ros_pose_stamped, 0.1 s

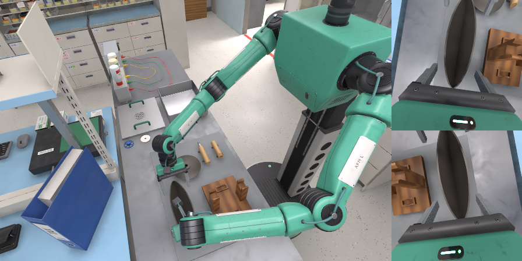R 718 97 119, 0 43 -90, 100 -2 -1, 94. L 720 268 126, -1 -42 -91, -100 1 1, 94. Base. Camera 751 574 942, -20 -67 -72, -94 34 -6
right_pose: {position: {x: 0.7179, y: 0.0973, z: 0.1192}, orientation: {x: -0.698, y: -0.682, z: -0.151, w: 0.158}}
right_gripper: {position: 0.0940}
left_pose: {position: {x: 0.7199, y: 0.2683, z: 0.1256}, orientation: {x: 0.688, y: -0.692, z: 0.151, w: 0.156}}
left_gripper: {position: 0.0940}
base: {forward: 0.0000, left: 0.0000, turn_left: 0.000}

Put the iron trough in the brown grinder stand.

right_pose: {position: {x: 0.7177, y: 0.0986, z: 0.0993}, orientation: {x: -0.696, y: -0.685, z: -0.150, w: 0.158}}
left_pose: {position: {x: 0.7190, y: 0.2606, z: 0.1031}, orientation: {x: 0.688, y: -0.692, z: 0.152, w: 0.155}}
base: {forward: 0.0001, left: -0.0001, turn_left: 0.000}
